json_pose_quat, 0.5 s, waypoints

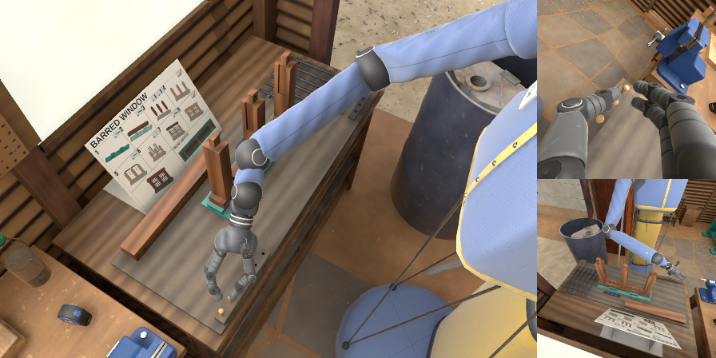R 603 289 125, -11 76 -64, 84 41 35, 19, tips 0 -21 177, 15 20 178, -15 20 178. Base. Camera 345 604 1239, 22 -51 -83, -91 -41 0
{"arm": {"position": [0.603, 0.289, 0.125], "rotation": [0.249, -0.418, -0.802, -0.346], "gripper": 0.019, "thumb": [0.000, -0.021, 0.177], "index": [0.015, 0.020, 0.178], "middle": [-0.015, 0.020, 0.178]}, "base": [0.000, 0.000, 0.000]}

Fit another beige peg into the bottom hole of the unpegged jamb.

{"arm": {"position": [0.599, 0.328, 0.092], "rotation": [0.246, -0.418, -0.802, -0.347], "index": [0.015, 0.019, 0.178], "middle": [-0.015, 0.021, 0.178]}, "base": [0.000, 0.000, -0.001]}
